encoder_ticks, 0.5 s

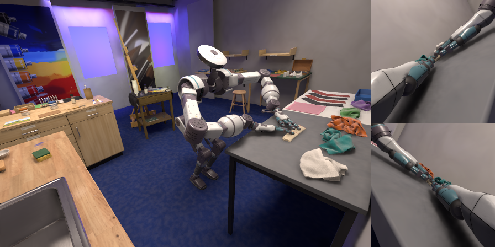R joints 109 40 -99 126 5 -57 83, 673 61 746, 37 23 -90, 78 46 43, 35, tips 72 128 92, 38 178 118, 7 189 126. L joints 126 75 -117 126 3 -22 81, 676 240 746, 37 -22 -91, -78 45 -43, 35, tips 73 -128 92, 38 -178 119, 6 -189 127. Torso joints 284. Base. Camera 1107 -1068 1407, -72 57 -41, 65 76 -8
3290,2508,916,3483,2099,1398,2993,35,72,128,92,38,178,118,7,189,126,3478,2906,711,3482,2078,1794,2965,35,73,-128,92,38,-178,119,6,-189,127,284,0,0,2048

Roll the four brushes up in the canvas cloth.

3291,2507,916,3482,2104,1396,2991,34,72,128,92,38,177,120,6,189,126,3482,2905,708,3482,2085,1792,2960,35,72,-128,92,38,-176,120,7,-189,126,284,0,0,2048
